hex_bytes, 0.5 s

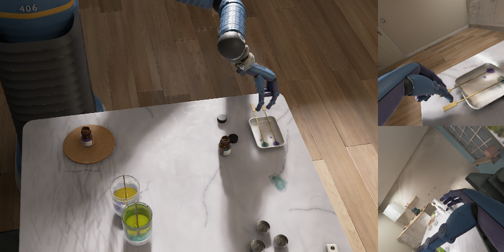R -492 886 856, 97 -9 -20, -21 -1 -98, 116, tips 15 -27 139, 23 111 142, 6 111 142, -11 111 137. L 270 1217 1223, 8 93 -37, -98 0 -21, 7, tips 17 -25 144, 15 -60 142, 6 -35 80, -9 -32 71. Camera 1243, 2 73 68, 100 -2 0

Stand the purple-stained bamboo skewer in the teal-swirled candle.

8008008008008008000008008008008008008008008008008008008007FF800817800800800FFF8047B27FE80783A7FF7FE7F2809800800800
